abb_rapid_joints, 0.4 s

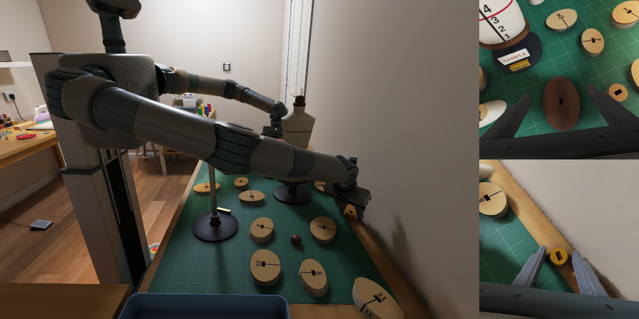R joints 77 14 -103 48 -76 37 -23, 856 -48 18, 36 42 -83, 77 -64 1, 53. L joints 71 57 -88 93 -67 64 -75, 578 275 70, -10 -55 -83, -99 17 0, 112. Torso joints 699. Base. Camera 563 -780 528, -13 91 -40, 99 13 -2
T_ROB_R: MoveAbsJ [77.3,14.3,-103.1,48.5,-75.7,37.2,-22.9], vmax, fine, tool0;
T_ROB_R: g_MoveTo 52.9;
T_ROB_L: MoveAbsJ [71.1,57.4,-87.6,92.6,-67.5,64.4,-75.1], vmax, fine, tool0;
T_ROB_L: g_MoveTo 112.0;
Set_torso [699.0];
Set_base [0.0,0.0,0.0];

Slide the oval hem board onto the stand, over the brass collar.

T_ROB_R: MoveAbsJ [78.2,14.7,-103.4,49.5,-75.8,37.7,-22.0], vmax, fine, tool0;
T_ROB_R: g_MoveTo 21.5;
T_ROB_L: MoveAbsJ [71.1,57.3,-87.6,92.5,-67.4,64.5,-75.1], vmax, fine, tool0;
